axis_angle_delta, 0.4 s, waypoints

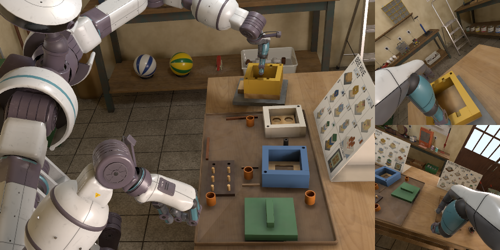R 445 -495 267, -1 18 -98, 97 -22 -5, 17, tips 21 32 154, 23 84 155, 9 55 93. L 820 457 160, 2 0 -100, -30 -95 -1, 85, tips 22 14 152, 22 -130 153, 9 -54 93. Base. Camera 516 -1236 1054, -3 82 -57, 99 -4 -10

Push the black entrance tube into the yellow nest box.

right position: 13.4 8.2 -0.2; rotation: 0.99 -0.14 -0.06 16.0; gripper: 1.8; thumb: 0.0 0.0 0.0; index: 0.0 0.0 0.0; middle: 0.0 0.0 0.0
left position: 0.0 0.0 0.0; gripper: 8.6; thumb: 0.0 0.0 0.0; index: 0.0 0.0 0.0; middle: 0.0 0.0 0.0
base: 0.0 0.0 0.0
